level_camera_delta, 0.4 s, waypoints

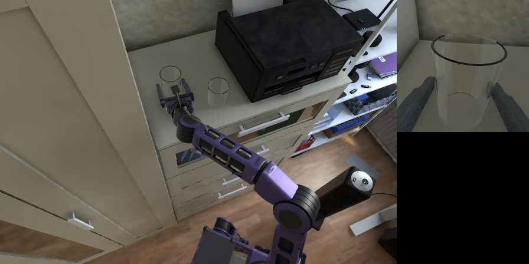R -83 707 595, -28 29 92, 96 -1 29, 80. Camera 1981, 2 87 49, 100 -2 0

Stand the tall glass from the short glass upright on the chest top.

R505494483500500500500
